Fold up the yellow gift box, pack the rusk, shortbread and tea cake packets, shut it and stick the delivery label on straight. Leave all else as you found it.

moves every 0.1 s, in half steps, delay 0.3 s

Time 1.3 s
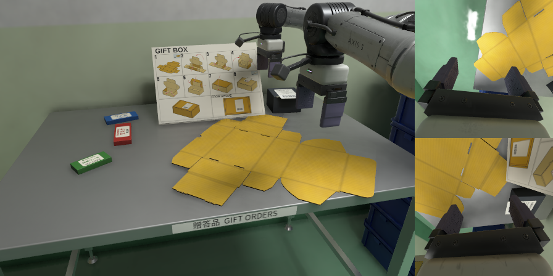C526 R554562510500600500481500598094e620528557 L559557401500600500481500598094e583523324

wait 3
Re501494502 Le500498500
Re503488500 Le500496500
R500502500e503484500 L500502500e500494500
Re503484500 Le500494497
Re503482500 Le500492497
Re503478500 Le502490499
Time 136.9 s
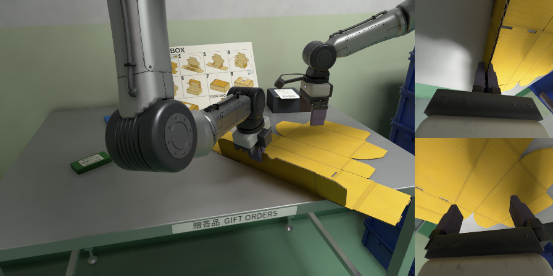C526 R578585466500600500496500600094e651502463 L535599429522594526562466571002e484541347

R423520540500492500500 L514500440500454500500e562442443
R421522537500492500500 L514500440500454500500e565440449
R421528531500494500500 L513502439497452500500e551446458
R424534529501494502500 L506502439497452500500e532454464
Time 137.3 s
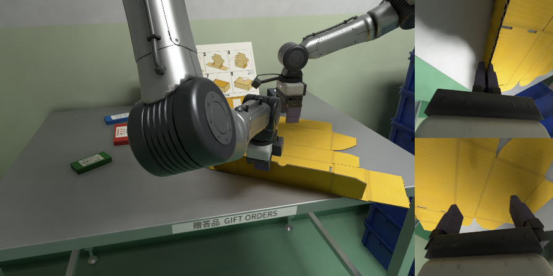C526 R564587475500600500491500600094e636507471 L537599418513594531537466587002e497531332

R426538527501496502500 L491500447500454500500e511464470
R429544522500496500500 L461500465500464500500e479486476
R429548519500496500500 L436500487500476500500e461500483
R427552516501494502500 L420500511e454512492
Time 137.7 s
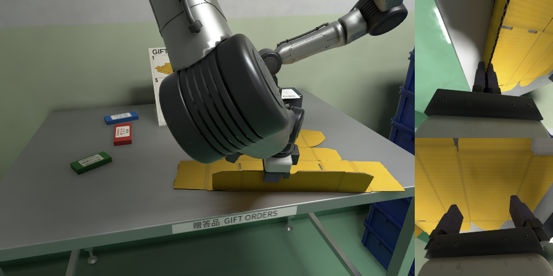C526 R548592482500600500486501599094e620512476 L540599405502594534505466594002e508519322

R435552511 L426500522500496500500e456518501
R463542503 L455500518
R490526498502498499500
R507518496 L501500502
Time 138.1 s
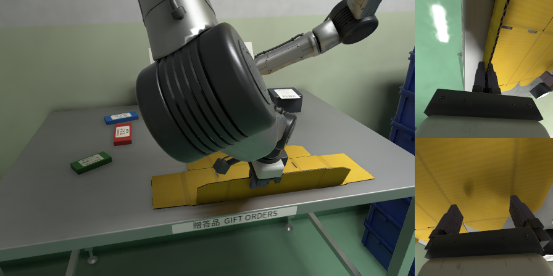C526 R533602487500600499483501598094e602518476 L530599400494594533483466593002e502518319

R507520496500500500500
R503520495
R503516495
R503516495
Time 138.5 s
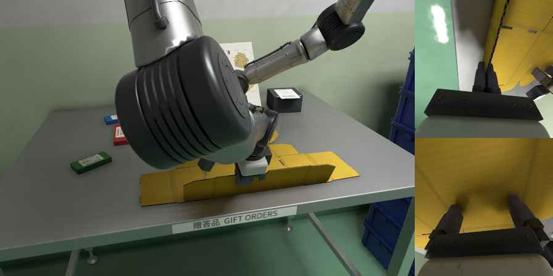C526 R526610487500600500481500598094e595521474 L523599403494594533482466592002e498520319

hold
hold
L502500499500500500540
L500500497500500500540
L500500497500500500540
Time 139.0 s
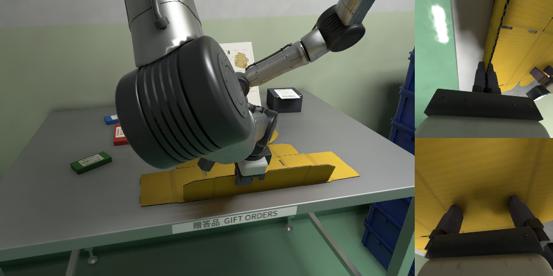C526 R527611487500600500481500598094e595522473 L522599403494594533482467592002e498520319

L500500497500500500540
L499500498500500500540
L499500498500500500540
L499500498500500500540
L500500497500500500535
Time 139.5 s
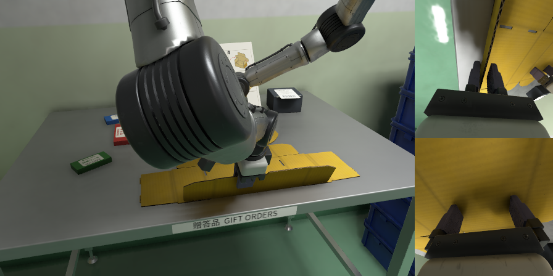C526 R527611487500600500481500598094e595522473 L522599403494594533482467592022e498520319

hold
hold
hold
hold
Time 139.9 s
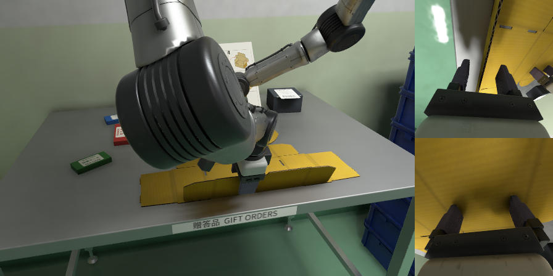C526 R527611487500600500481500598094e595522473 L522599403494594533482466592053e498520319

hold
L500498497
hold
hold
L501478492
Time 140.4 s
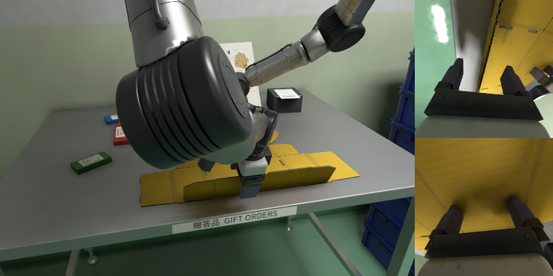C526 R527611487500600500481500598094e595522473 L522599403494594533482466592075e498520319

L503442479500504500500
L493434495497518500500e471490482
L473460539493538501500e436544527
L457488582490550501500e419584568
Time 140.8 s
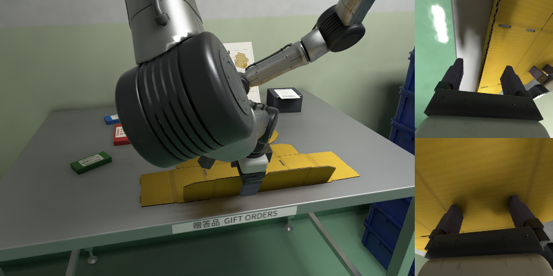C526 R527611487500600500481500598094e595522473 L523596402494594533482466592075e498519318

L451498596490548501500e423590591
L449500597490546501500e426582601
L449500597491546502500e426572610
L449506597491548502500
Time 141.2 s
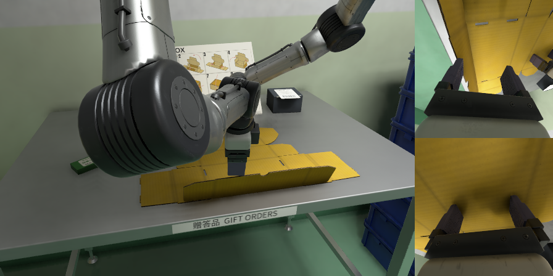C526 R527611487500600500481500598094e595522473 L517588412502596529508471595075e488525322

L448514596491550505500
L448522593491552505500
L450526591491552505500
L448524593491550505500
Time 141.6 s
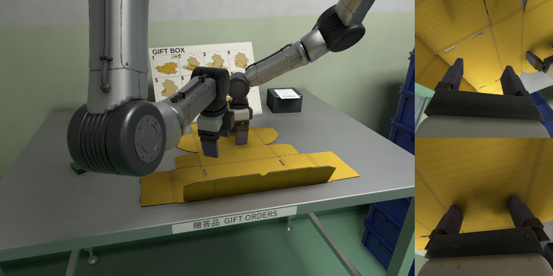C526 R527611487500600500481500598094e595522473 L508589430508597522536477590075e472540344

L449520594494548505500e441506618
L449518594494546505500
L447516594495544507500
L447514594495544507500
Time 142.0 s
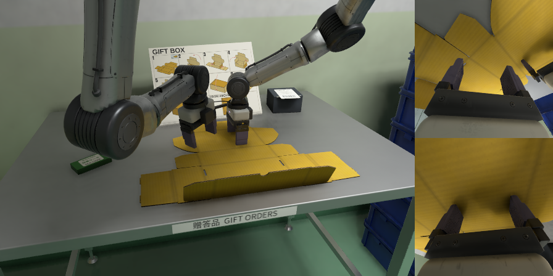C526 R527611487500600500481500598094e595522473 L496594453511599511571485569075e459546369

L447516594497544508500
L455530579497544508500
L471556552498540507500
L486558523498528504500
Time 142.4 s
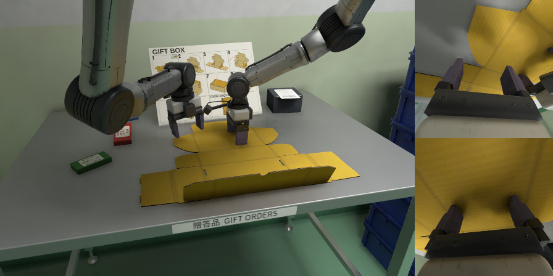C526 R527611487500600500481500598094e595522473 L485597473508600504590491543075e450545393

L495534504
hold
L499502496500500500500
hold
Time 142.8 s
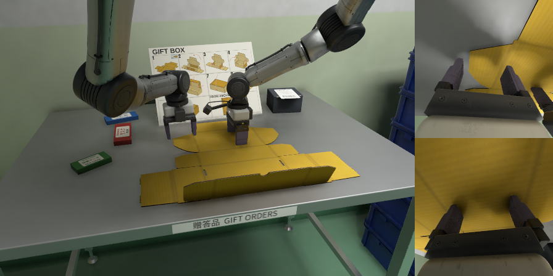C526 R527611487500600500481500598094e595522473 L480607483505600501598495519075e449541408

hold
R503518495 L502512496
L503522497
R503520495 L505524496500500503500
L504518499
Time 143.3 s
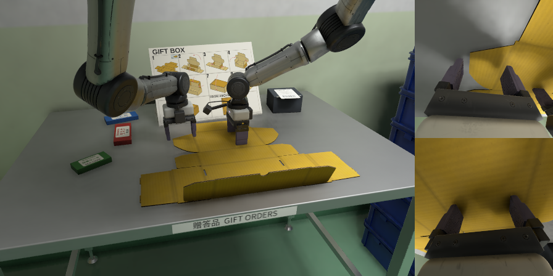C526 R527611487500600500481500598094e595522473 L479607483505600501598495519075e449541408

L511512501500500503500
R505520493 L518504503
L518504500
hold
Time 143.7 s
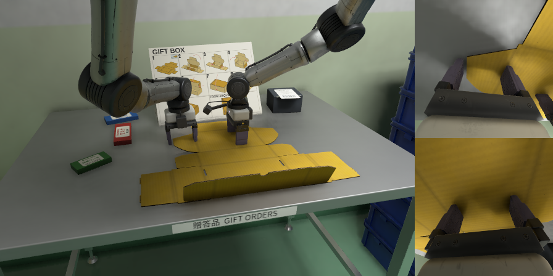C526 R527611487500600500481500598094e595522473 L480612483503600501598497519075e451542409

L509504498
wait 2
L511504498
L514502498
L516486500502498493500
L516470500502498487500
L518458500503500485500
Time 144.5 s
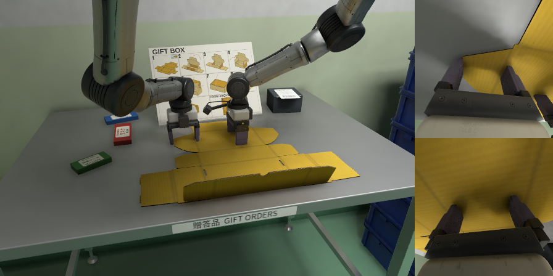C526 R527611487500600500481500598094e595522473 L482612483502600501598498519076e453542410

L524456500504500483500
L527458500504500483500
L525464502503500482500
L502490496503500485500
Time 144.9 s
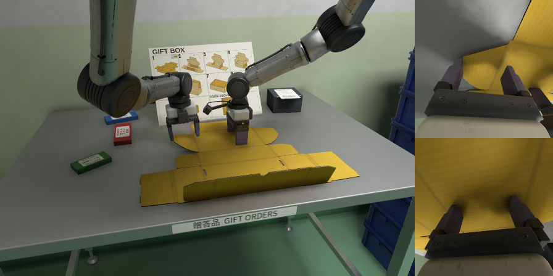C526 R527611487500600500481500598094e595522473 L482607484508600502598492520076e451542408

L477522491501500489500
L470546489502500490500
L479554494502500490500
L499534496503500485500
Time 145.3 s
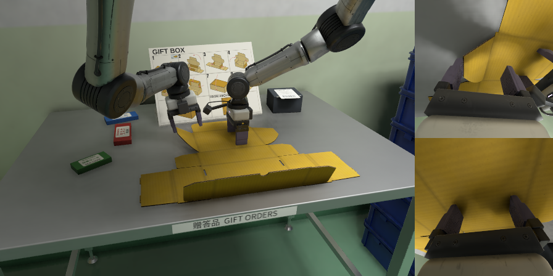C526 R527611487500600500481500598094e595522473 L485599484517599503597483519076e449542406

L513502499506500479500
L513478499506500473500
L510468499506500471500
L511474501507500468500
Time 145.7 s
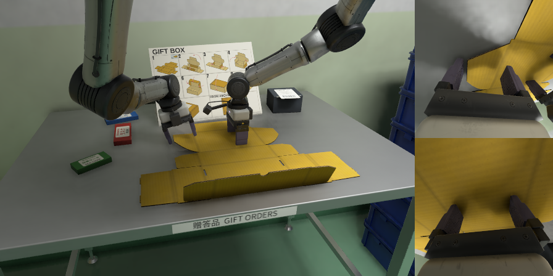C526 R527611487500600500481500598094e595522473 L481609483526597505595474519075e448542405

L514486501507500468500
L511496501503500479500
hold
L504502499500500497500
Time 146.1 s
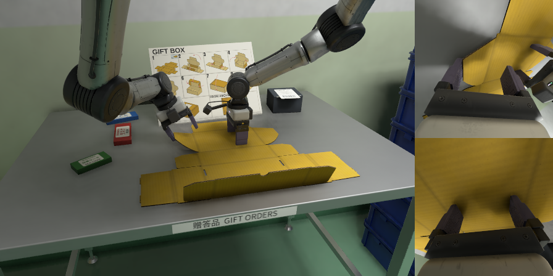C526 R527611487500600500481500598094e595522473 L483603484545589509587454517075e446542402

hold
hold
L503500497500500500460
L503500497500500500460
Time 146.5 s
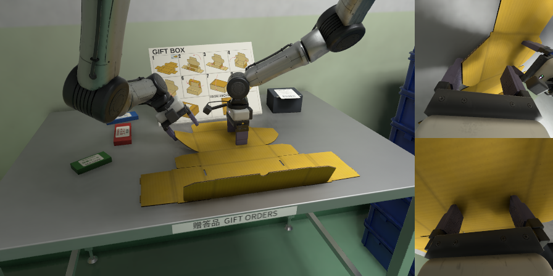C526 R527611487500600500481500598094e595522473 L484603484553584510583446516075e446542401

L503502497500500500460
hold
hold
L506502498500500500460
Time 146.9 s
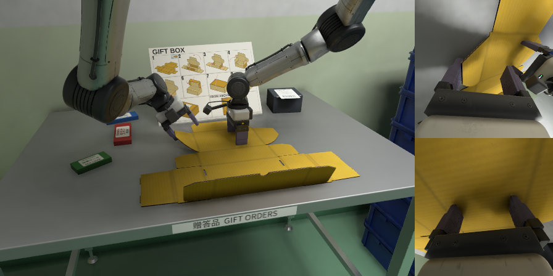C526 R527611487500600500481500598094e595522473 L484603484553584511583446516075e446542401

L506502498500500500460
L503502497500500500460
L503502497499500498460
hold
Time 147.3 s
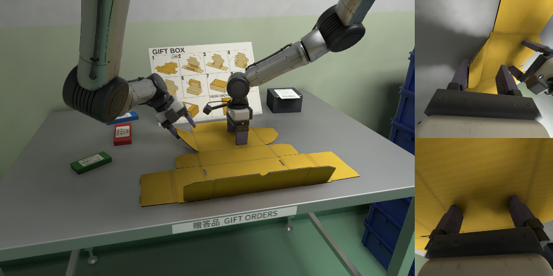C526 R527611487500600500481500598094e595522473 L484603484553584511583446516049e446542401

hold
hold
hold
hold
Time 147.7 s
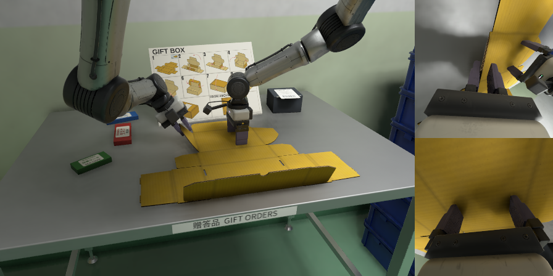C526 R527611487500600500481500598094e595522473 L484603484553584510582446516013e447542401

R503516492
R502498487
R504476478
R514470446
R527476418
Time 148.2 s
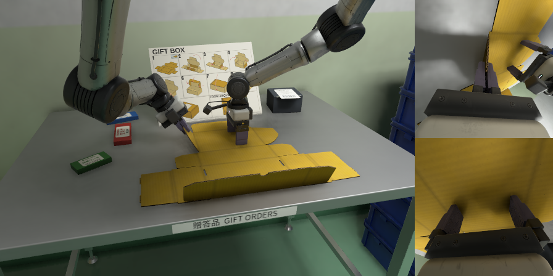C526 R527611487500600500481500598094e595522473 L485603484554584510582445516002e447542401

R534492393
R535496388e543514476
R535500390
R534502393
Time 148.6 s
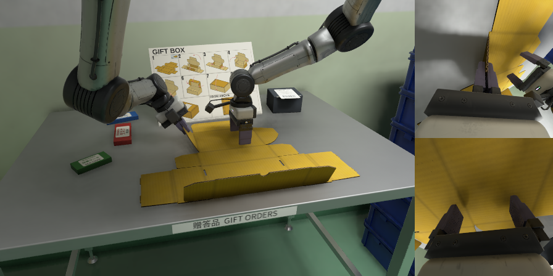C526 R529607480500600500481500598094e602522472 L484603484554584510582445516002e447542401

R533506392
R533510392
R533514392
R531516399e517524456
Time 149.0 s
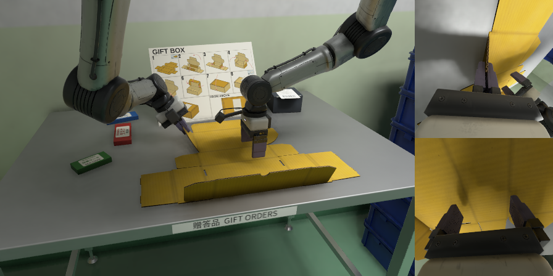C526 R536606457500600500481500598094e610526466 L485603484554584511582445516002e447542401

R522520436
R512522477
R507524496
R507522496 L499498498503500500500
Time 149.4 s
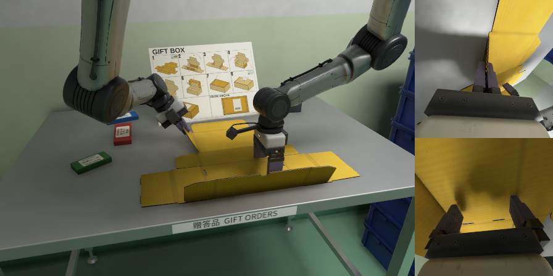C526 R543609432500600500481500598094e615532456 L485603484554584511582445516002e447542401

R506520498 L498474491522502494500
L496448483544502486500
L495434473555506484500
L497432466555508484500
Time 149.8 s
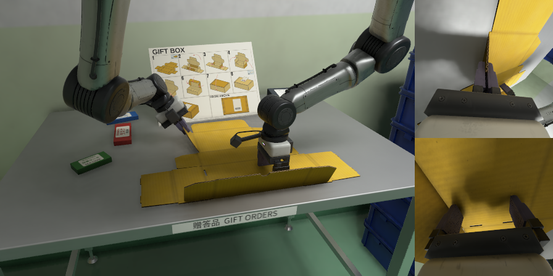C526 R545611429500600500481500598094e615533454 L485602484554584511582445516002e446542401

L498434462555512484500
L500438457554514483500
L502444453552520484500
L503450452552524487500
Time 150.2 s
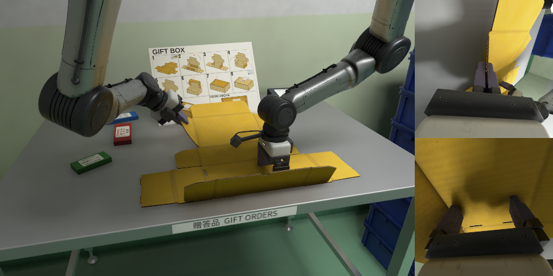C526 R545611429500600500481500598094e616533454 L484591479562569537576435492002e442542383

L502456448552526487500
L504458444550528488500
L505464442550528491500
L507470441550530494500
